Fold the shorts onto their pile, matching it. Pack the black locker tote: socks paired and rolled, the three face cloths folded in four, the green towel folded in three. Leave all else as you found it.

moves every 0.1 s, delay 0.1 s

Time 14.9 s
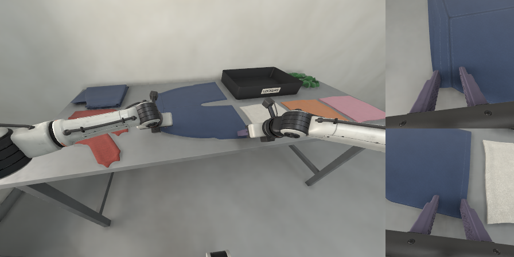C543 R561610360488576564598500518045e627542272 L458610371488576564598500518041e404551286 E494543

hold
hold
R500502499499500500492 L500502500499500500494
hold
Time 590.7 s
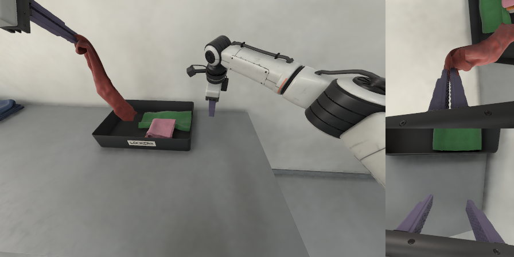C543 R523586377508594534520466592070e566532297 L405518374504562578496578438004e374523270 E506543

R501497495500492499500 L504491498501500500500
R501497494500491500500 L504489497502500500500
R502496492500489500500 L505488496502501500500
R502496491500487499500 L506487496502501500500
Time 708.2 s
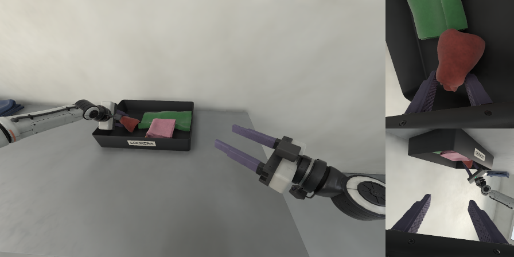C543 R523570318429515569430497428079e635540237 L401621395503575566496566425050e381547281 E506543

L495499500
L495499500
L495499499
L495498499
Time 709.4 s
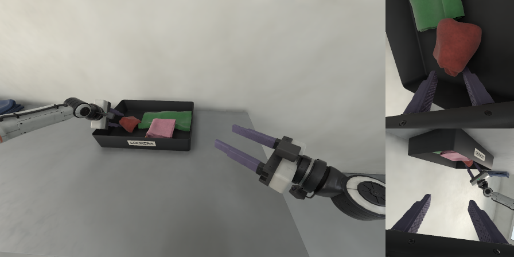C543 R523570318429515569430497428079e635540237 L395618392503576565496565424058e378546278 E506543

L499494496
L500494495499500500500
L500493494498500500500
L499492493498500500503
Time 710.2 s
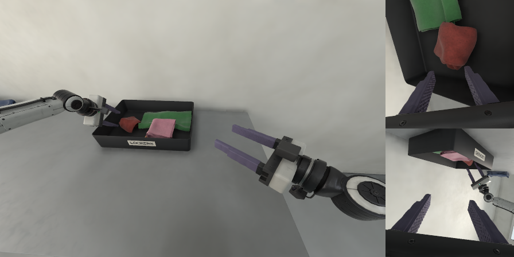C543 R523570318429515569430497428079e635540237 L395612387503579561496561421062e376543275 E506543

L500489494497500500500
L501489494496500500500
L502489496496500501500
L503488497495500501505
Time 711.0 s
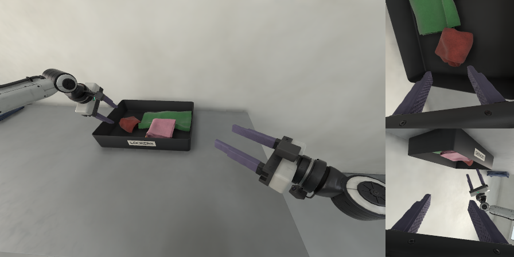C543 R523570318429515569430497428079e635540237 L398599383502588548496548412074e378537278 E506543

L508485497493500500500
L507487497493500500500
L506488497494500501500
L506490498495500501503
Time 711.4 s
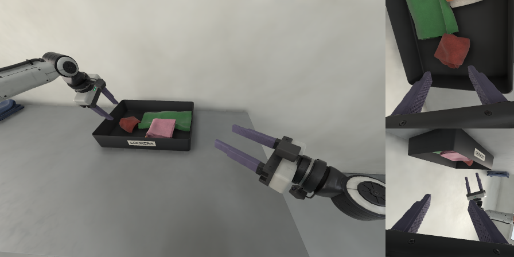C543 R523570318429515569430497428079e635540237 L401593381502592538495538408077e382534283 E506543

L504492499497500500500
L503495499498500500500
hold
hold
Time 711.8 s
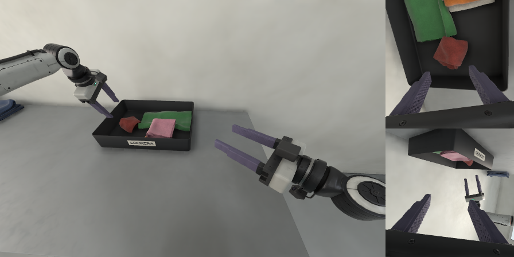C543 R523570318429515569430497428079e635540237 L403591381502594535495535406080e384532284 E506543

L500500500
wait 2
L501499499
L502498496
L503496493
L504494490
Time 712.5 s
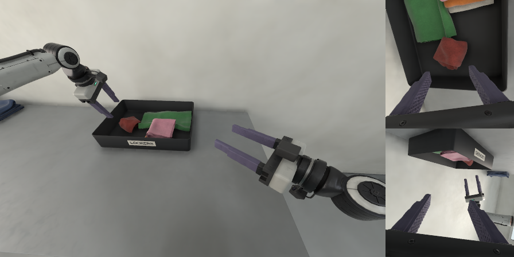C543 R523570318429515569430497428079e635540237 L403590380501594535495535406080e383532284 E506543

L506492488500500499500
L507491485500500499503
L508490483500500499500
L508489481500500499505
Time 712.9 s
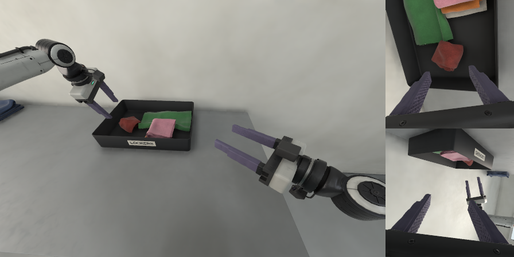C543 R523570318429515569430497428079e635540237 L406586374502593536496536407080e379531279 E506543

L509488480
L509488480500501499506e492494488
L509488480500501498500
L510488479
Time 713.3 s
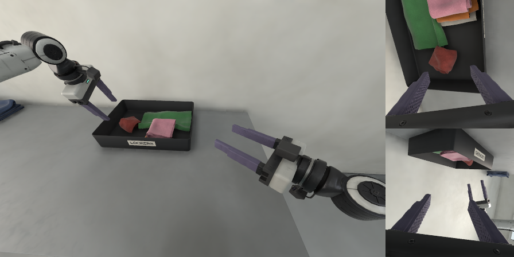C543 R523570318429515569430497428079e635540237 L410581365504593536496537407086e375529273 E506543

L510489480500500499500
L509489481500500499500
L508489483500500499503
L507491485
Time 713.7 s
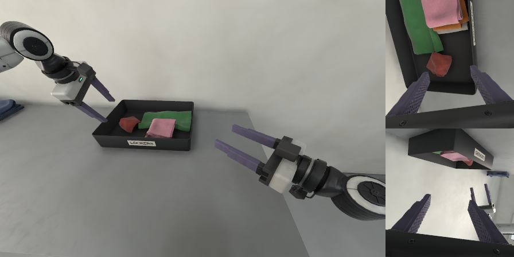C543 R523570318429515569430497428079e635540237 L414576356505593537496537407089e372529268 E506543

L506492487500500499500
L505494489
L504496492
L503497495
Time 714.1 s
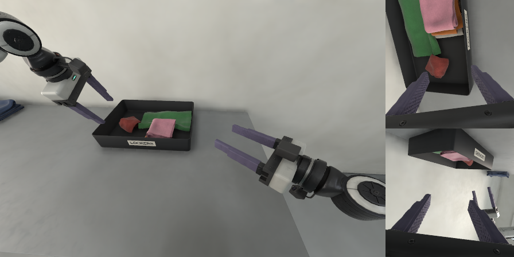C543 R523570318429515569430497428079e635540237 L417572351506592538497538407089e371529266 E506543

hold
hold
hold
hold
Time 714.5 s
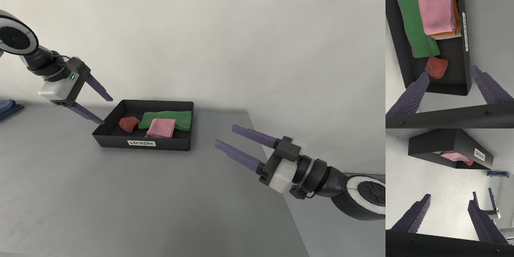C543 R523570318429515569430497428079e635540237 L417572350506593537497538407089e371529266 E506543

hold
hold
hold
hold
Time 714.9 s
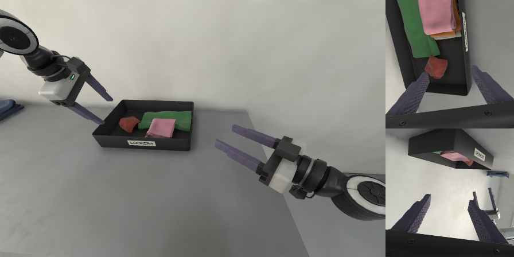C543 R523570318429515569430497428079e635540237 L417572350506593537497537407089e371529266 E506543

hold
hold
hold
hold
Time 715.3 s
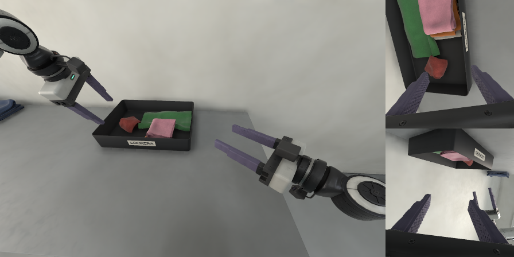C543 R523570318429515569430497428079e635540237 L417572350506593537497537407089e371529266 E506543

done
